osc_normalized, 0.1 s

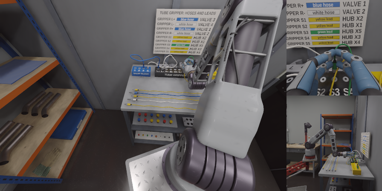R 852 -374 124, 93 -37 3, -37 -93 0, 0, tips 18 -2 146, 18 7 146, -18 12 145, -18 -10 146. Camera 287 166 500, 64 -20 -74, -30 -95 0

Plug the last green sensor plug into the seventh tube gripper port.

[-0.031, 0.049, -0.006, 0.000, 0.000, 0.000, 0.99, 0.000, 0.000, 0.000, 0.000, 0.000, 0.000, 0.000, 0.000, 0.000, 0.000, 0.000, 0.000]
